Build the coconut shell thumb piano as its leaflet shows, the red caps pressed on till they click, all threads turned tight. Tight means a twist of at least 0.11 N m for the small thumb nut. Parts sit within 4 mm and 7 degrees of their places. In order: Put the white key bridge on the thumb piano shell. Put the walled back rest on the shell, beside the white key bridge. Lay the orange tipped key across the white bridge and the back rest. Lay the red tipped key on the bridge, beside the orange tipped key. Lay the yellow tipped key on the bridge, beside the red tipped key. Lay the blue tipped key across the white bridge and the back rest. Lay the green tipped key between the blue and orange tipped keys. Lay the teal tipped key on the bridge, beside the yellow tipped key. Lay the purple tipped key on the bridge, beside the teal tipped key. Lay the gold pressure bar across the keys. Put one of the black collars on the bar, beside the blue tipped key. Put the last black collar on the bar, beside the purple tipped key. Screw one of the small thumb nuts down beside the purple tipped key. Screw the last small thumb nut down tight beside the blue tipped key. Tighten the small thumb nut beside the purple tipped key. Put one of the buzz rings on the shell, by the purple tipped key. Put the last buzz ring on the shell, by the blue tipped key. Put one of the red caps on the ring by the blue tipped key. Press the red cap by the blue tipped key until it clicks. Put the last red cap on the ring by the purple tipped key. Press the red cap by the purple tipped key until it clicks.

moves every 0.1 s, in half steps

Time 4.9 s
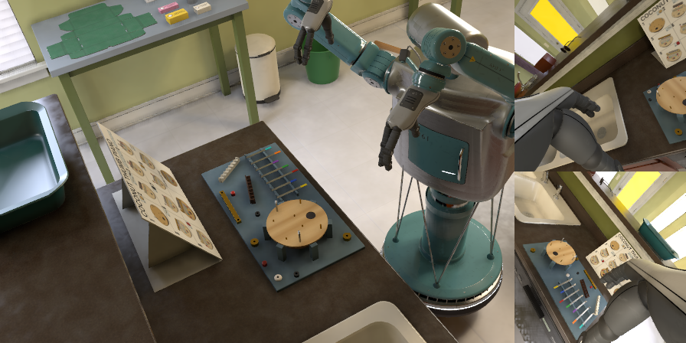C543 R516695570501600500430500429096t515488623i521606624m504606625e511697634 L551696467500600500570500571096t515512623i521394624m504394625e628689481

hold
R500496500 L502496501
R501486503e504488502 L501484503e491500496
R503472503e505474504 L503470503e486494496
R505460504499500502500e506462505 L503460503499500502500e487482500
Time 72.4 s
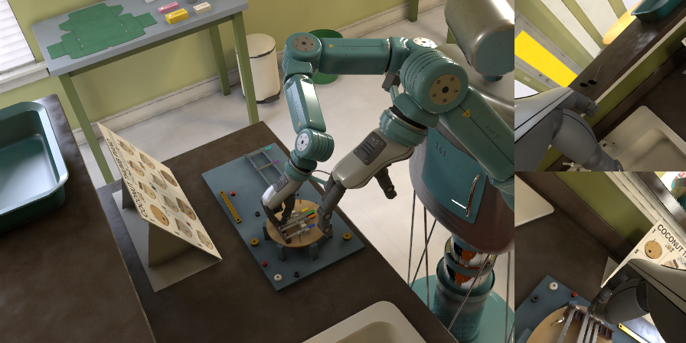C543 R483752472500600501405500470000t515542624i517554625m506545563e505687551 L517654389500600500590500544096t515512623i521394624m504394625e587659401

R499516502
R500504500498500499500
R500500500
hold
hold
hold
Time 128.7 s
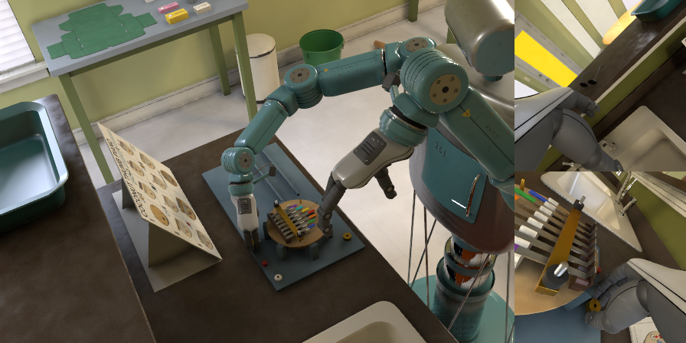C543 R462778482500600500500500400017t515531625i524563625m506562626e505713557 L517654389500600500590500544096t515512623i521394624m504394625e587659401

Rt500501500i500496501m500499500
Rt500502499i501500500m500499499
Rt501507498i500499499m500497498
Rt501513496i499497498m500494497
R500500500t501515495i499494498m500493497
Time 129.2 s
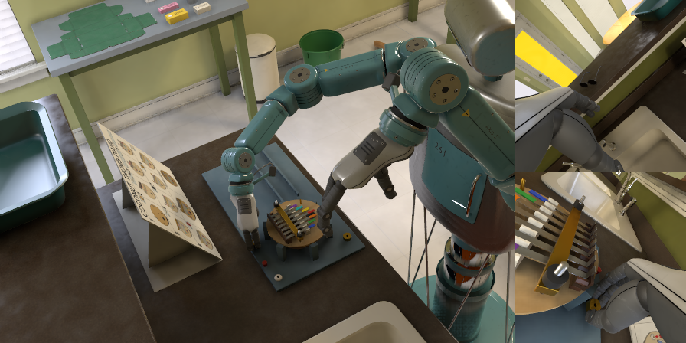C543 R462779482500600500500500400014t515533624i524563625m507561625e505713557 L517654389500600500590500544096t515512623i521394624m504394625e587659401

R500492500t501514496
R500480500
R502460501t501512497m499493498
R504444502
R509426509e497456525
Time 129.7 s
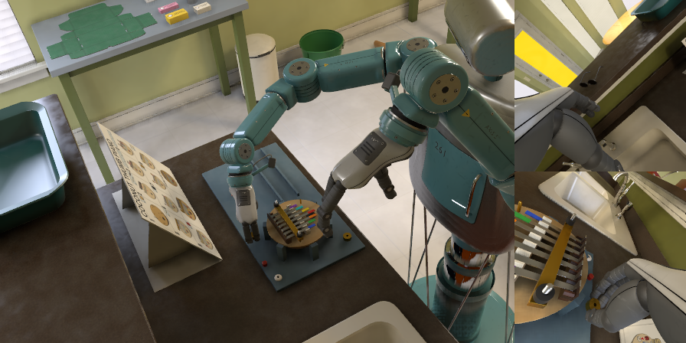C543 R463769482500600500500500400013t516533624i524563625m506561625e504710559 L517654389500600500590500544096t515512623i521394624m504394625e587659401

R517416515500498500500e499448535
R530418525500496500500t500511497m500495498
R543428535500496500500t500513496m500494497
R554444545500494500500
R559464549501494498500
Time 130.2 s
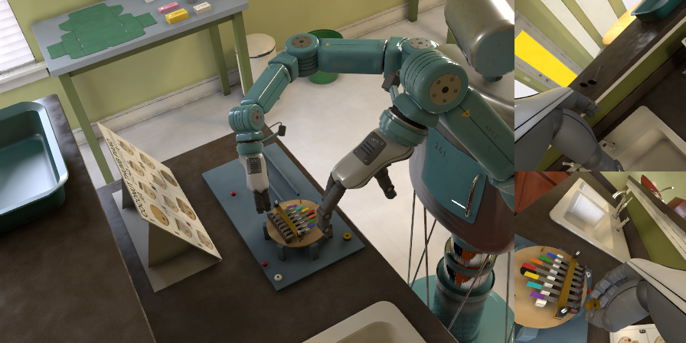C543 R473751491499600500504500400013t515533624i524563625m506561625e506699573 L517654389500600500590500544096t515512623i521394624m504394625e587659401

R549486541501494498500m500494498
R534502527
R516506512
R505504504t500510497m500495498
Rt500508497i499495498
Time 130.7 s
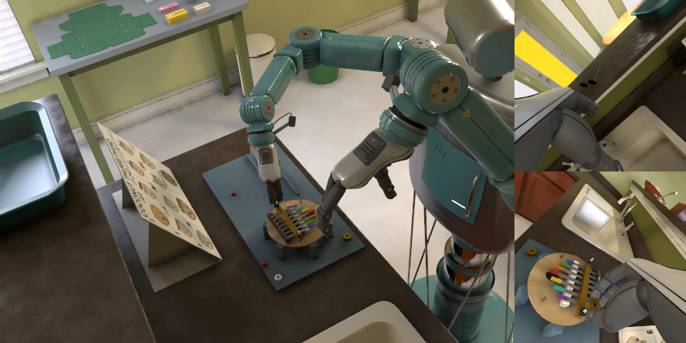C543 R479751496500600500506500400014t515533624i524563625m507561625e509699582 L517654389500600500590500544096t515512623i521394624m504394625e587659401

hold
Ri499496499m499496498
R500504500
R500508500500500504500
R499510502
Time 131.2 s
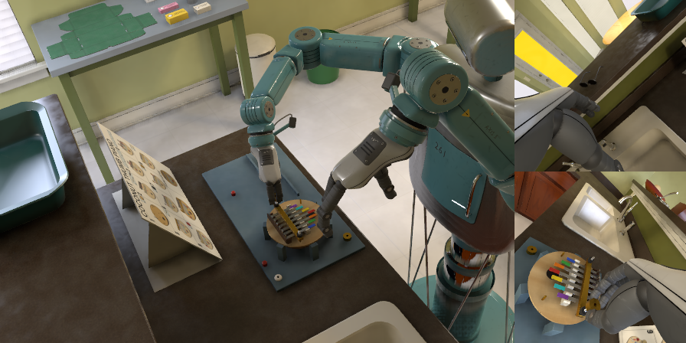C543 R479752496498600500506500400014t515533624i524563625m506561625e509699582 L517654389500600500590500544096t515512623i521394624m504394625e587659401

R499510502e500496500
R500512500499500502500
R501512498
R500512500
R500512500
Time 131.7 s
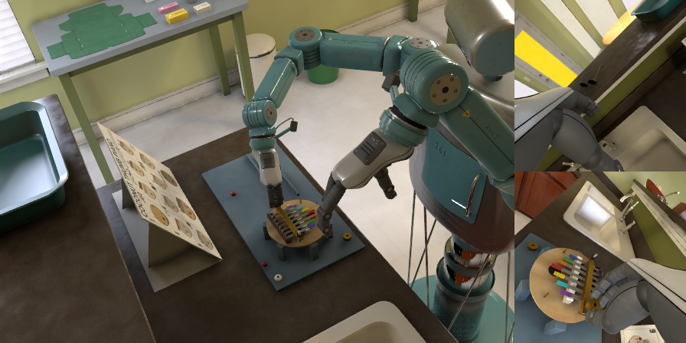C543 R479755496497600500506500400014t515533624i524563625m506561625e509699582 L517654389500600500590500544096t515512623i521394624m504394625e587659401

R500510500
R500506500
Rt500510498i499495499m500496499
R500500500t500512497i499494498
Rm500495499
Rm500495498
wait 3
R499500502500516496500t500513496i499494498m500495498
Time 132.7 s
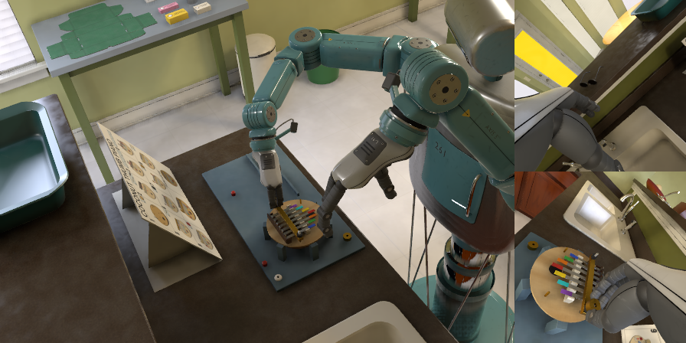C543 R479755496497600500506500400013t515533624i524562625m506560625e509699582 L517654389500600500590500544096t515512623i521394624m504394625e587659401

R499500502501536494500t500514496i499493498m500494498
R499502502500556496500
R499502502501570498500
R502500501500578500500t501511497i499494498m500494498
R502500501500580500500t501513496i498493498m500493497
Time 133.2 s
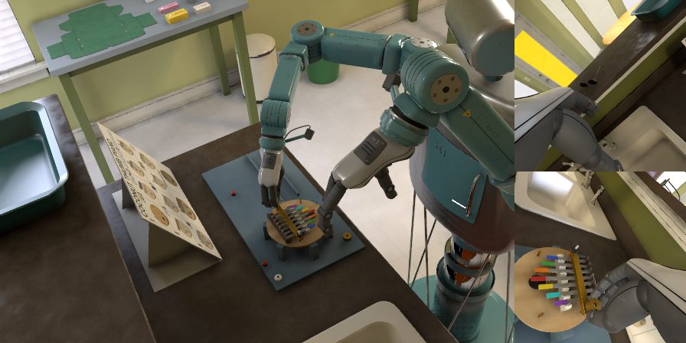C543 R479755496500600501456501410013t514533624i524562625m506561625e511696586 L518653389500600500590500544096t515512623i521394624m504394625e587659401

R500500500497582501500t502515496i498492498
R500502500497592501500t502515495
R500500500500604500500
R500500500500612500500i499492497
R498502499500618500500e473498401
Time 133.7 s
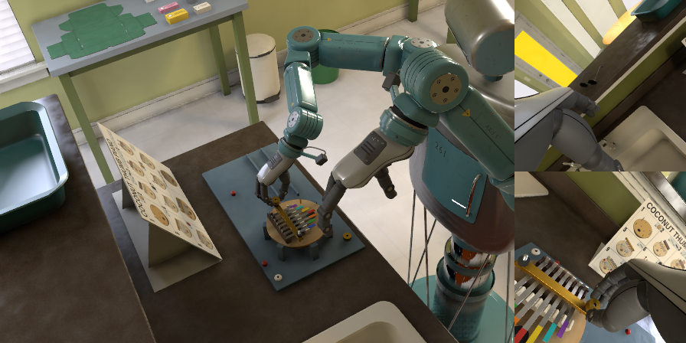C543 R480755496501600500403501475013t515533624i523562625m507561625e507696575 L517654389500600500590500544096t515512623i521394624m504394625e587659401

R498500499499620502500
R501500498500620500500e485502389
R502502496501618498500e495478387
R501502498503618499500e507448386
R503502499502618501500e517440393
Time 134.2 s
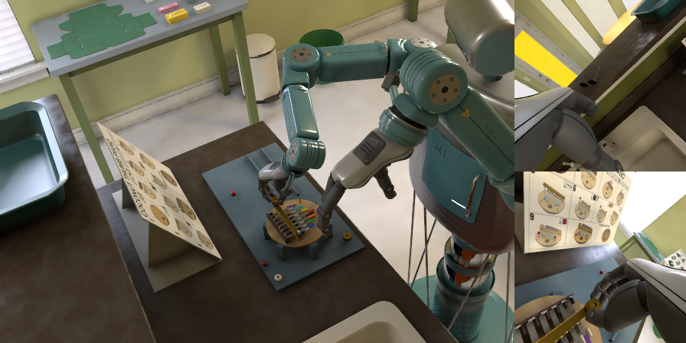C543 R480756496501600500432500573013t515533624i524562625m507560625e504692547 L517653389500600500590500544096t515512623i521394624m504394625e587659401

R500500500502620501500e522456405
R500500500500614500500e521480422
R498500499500602500500t501514496
R500500500500582500500t500507498i499497499m500497499e509516462
R502502501500560500500t501500500i500501500m500499500e515488458
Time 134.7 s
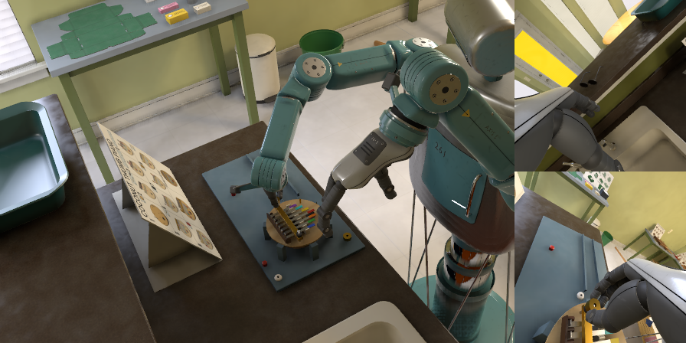C543 R480756495501600500520500598013t515532624i524562625m507560625e508688529 L517654389500600500590500544096t515512623i521394624m504394625e587659401

R500500500500534500500t500499500m500501500e519472465
R498500499499514502500t500499500i500502500m500502500
Rt500499500i500502500m500503500
Rt501497500i500503500m500503500
R500500500t501496500i500503500m500504500
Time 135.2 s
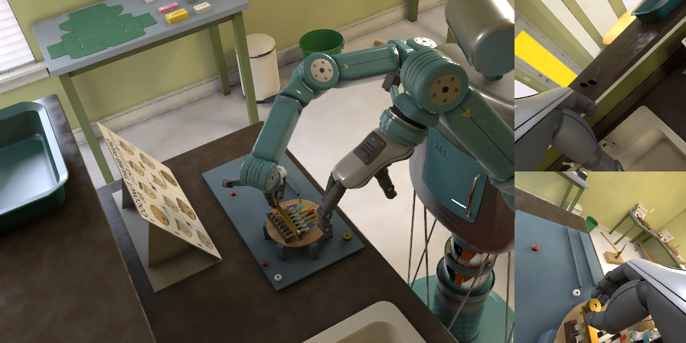C543 R480756495500600500536500593019t514529625i524565625m507563625e511685525 L517654389500600500590500544096t515512623i521394624m504394625e587659400

Ri500501500
R500498500500496500500m500503500
R498500499501482498500i500500501
R497502501499462497500
R499502502498434499500i500501500e493480525
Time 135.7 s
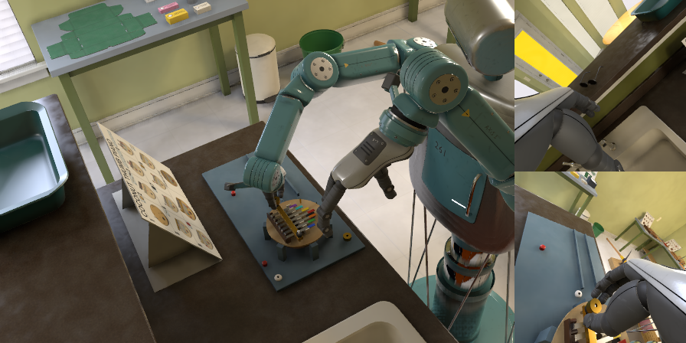C543 R479756495501600500523500597025t515526625i524567626m507567625e511683525 L517654389500600500590500544096t515512623i521394624m504394625e587659400

R499500502499412502500m499500500
R500498500499394502500
R500498500500384500500e492466565
R502500501501382498500e484490587
R500500500498382499500
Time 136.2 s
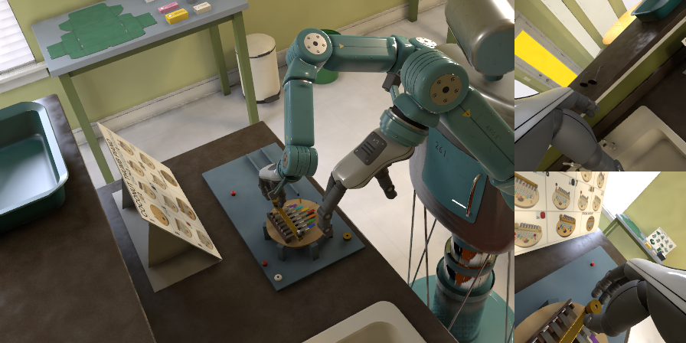C543 R479756496501600500434500575026t515526625i524567625m506567625e508676541 L518653389500600500590500544096t515512623i521394624m504394625e587659400

R500502500498380499500e491502606
R500500500500380500500e495514615
R500500500498380499500
R500500500498382499500e510532621
R499502502497388501500
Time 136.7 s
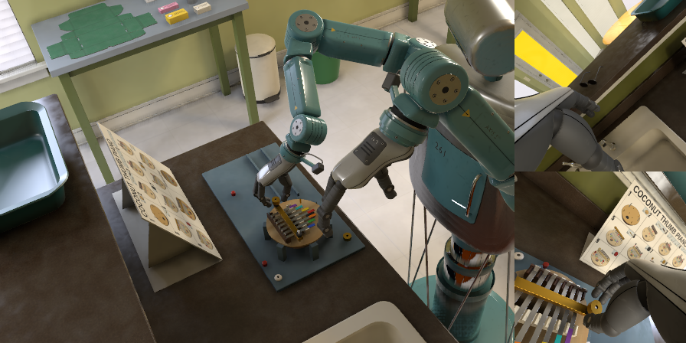C543 R480756495501600500403501476026t515526625i524567625m506567625e508680570 L517653389500600500590500544096t515512623i521394624m504394625e587659401

R499502502498394499500
R499502502498408499500e516506547
R497500501498424499500
R496500500498434499500
R496498500500436500500e497534512
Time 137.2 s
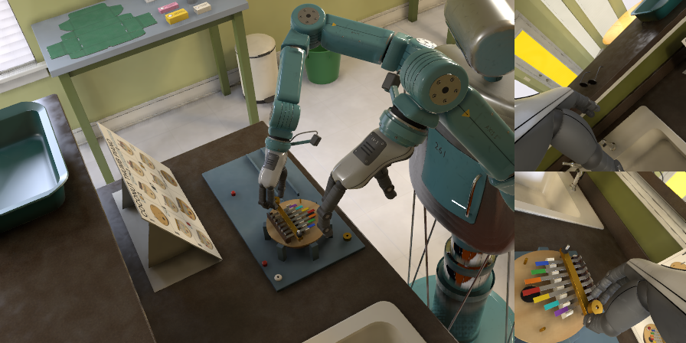C543 R480756495501600500450501414026t515526625i524567625m506567625e511683582 L517654389500600500590500544096t515512623i521394624m504394625e587659401

R497500501499432502500e494564513
R499502502500430500500e490572502
R497502501500428500500e488570488
R498500499500416500500e481562460
R500502500500398500500
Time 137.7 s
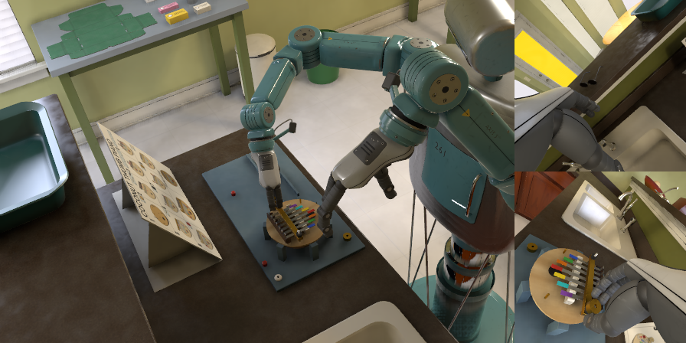C543 R479756496501600501513501401026t515526625i524567625m506567625e508699580 L517654389500600500590500544096t515512623i521394624m504394625e587659401

R501500498500386500500
R501502498500380500500
R501500498500378500500e483500366
R501500498500378500500t500501500i500501500
R499498497501384503500t500506500i500496500m500495500e508486365
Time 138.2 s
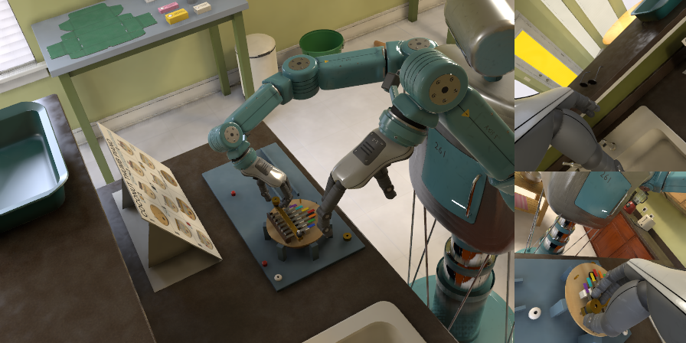C543 R479756495501600499593498463026t515526625i524567625m506567625e504704550 L517654389500600500590500544096t515512623i521394624m504394625e587659401

R501498498503394503500
R498496499503414503500t500505500m500495500
R499498502504438502500t500500499i500496500m500495500e514486442
R497498501503474503500i500496500m500495500
R497498501503510503500i500496500m500495500
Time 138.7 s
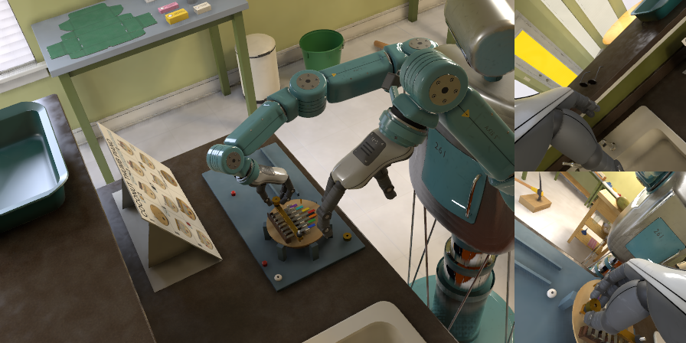C543 R480756495502600499596499527017t516529624i524562625m506560626e507701532 L517654389500600500590500544096t515512623i521394624m504394625e587659401

R497500501503548503500t500504499i500499499m500499499
R497500501502576501500t501511498i499498499m500498498e485494566
R497500501500598500500t501517496i499495498m500495497
R497500501500612500500i499494498m500494497
R500500500500618500500t502514496i499492498m500493497e499490634
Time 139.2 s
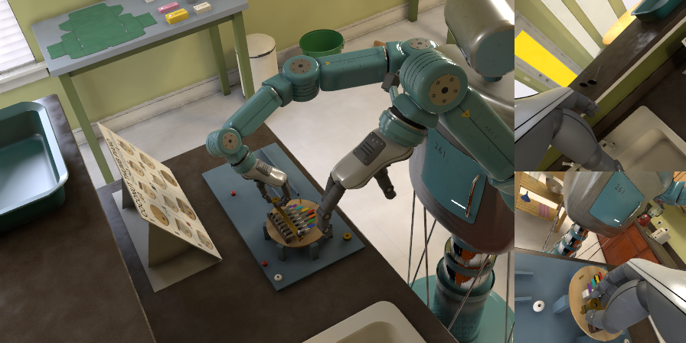C543 R479756495500600500591500459013t515533624i524562625m506560625e504700551 L517654389500600500590500544096t515512623i521394624m504394625e587659401

R500500500500620500500
R500498500500620500500
R500500500498616499500e525474602
R501500498497604501500
R501498498497584501500e521458550
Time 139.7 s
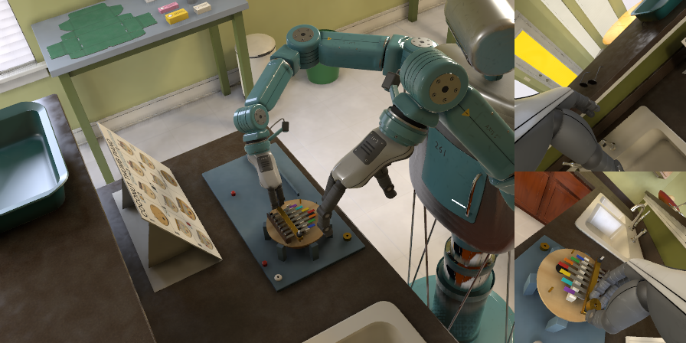C543 R479756496500600501511501401012t515532624i525561625m506559625e508694579 L517653389500600500590500544096t515512623i521394624m504394625e587659400

R501500498498572499500
R501500498498568499500e512450508
R501500498500566500500e508458502
R503500499500566500500e504484502
R501500498500566500500e497518503
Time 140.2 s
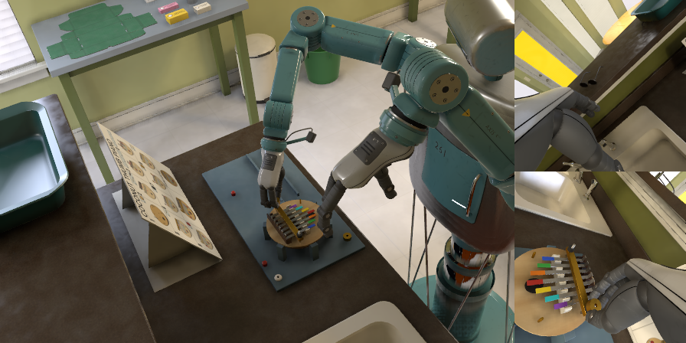C543 R479756495501600501451501413012t515532624i524561625m506559625e511685582 L517653389500600500590500544096t515512623i521394624m504394625e587659401

R498500499500572500500t504514495e490532498
R498498499500586500500
R498498499500596500500
R498498499500608500500
R498500499500616500500e477490401
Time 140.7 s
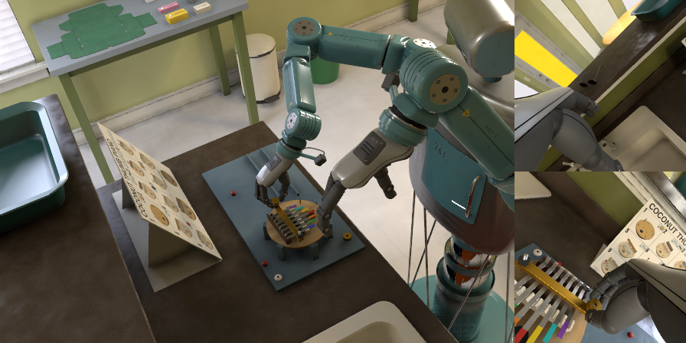C543 R479756495501600500404501473012t516532624i525561625m506559625e507689574 L517653389500600500590500544096t515512623i521394624m504394625e587659401

R498498499502620501500
R498498499502622501500
R500500500503622499500e493516391
R500500500503622499500e503500393
R502500501503614499500e512484404
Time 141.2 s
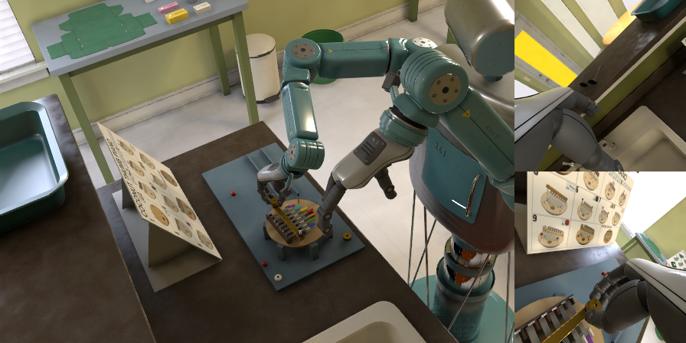C543 R479756495500600499431501572012t516532624i524561625m506559625e505689547 L517654389500600500590500544096t515512623i521394624m504394625e587659401

R502498501503604499500t502513497i498494498m500495498e515486416
R502498501503582499500t501505499i499497499m500498499e513494438
R502498501501558498500t499500500i500501500m500501500e510494459
R502498501501532498500t500499500m500501500
Rt500499500i500502500m500502500
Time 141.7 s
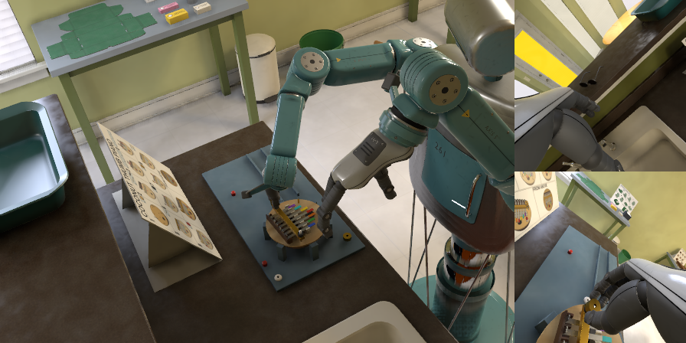C543 R479756495500600500489500599016t516530624i524562625m507560625e508686533 L517654389500600500590500544096t515512623i521394624m504394625e587659401

Rt501499500i500502500m500503500
Rt501497499i500504500m500504500
Rt501497499
Rm500502500
R500502500500494500500t499499500i500501500m500503500
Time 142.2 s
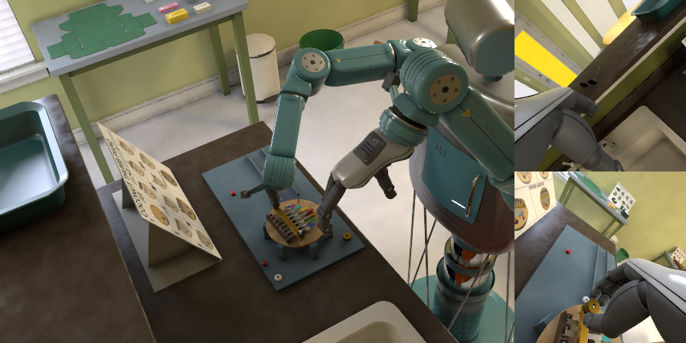C543 R479756495501600500489500599023t517526624i524566625m507564625e508686533 L517654389500600500590500544096t515512623i521394624m504394625e587659401

R499502497500478500500i500501500m500503500
R497502497499456502500e500480515
R496502498499432502500
R497500501500410500500i499500500
R499500502500394500500m500501500e497466569
